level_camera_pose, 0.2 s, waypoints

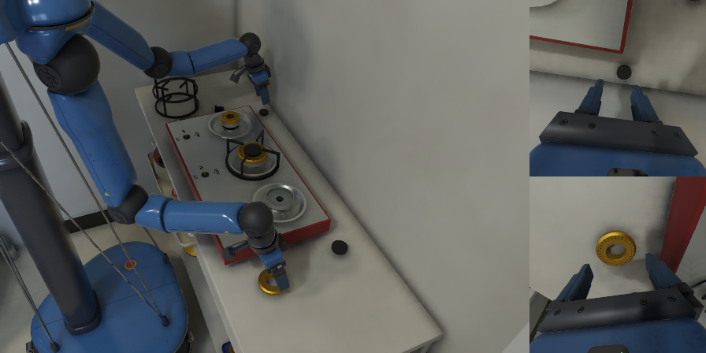R 58 945 667, 23 97 10, -40 0 91, 94. L 25 914 1414, 23 97 9, -37 0 93, 50. Base. Camera 1007, 2 68 73, 100 -4 0
R514736417523597510460500591094 L506729603523597509463500593050 B500500500

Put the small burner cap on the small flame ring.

L508734607523597510461500592050
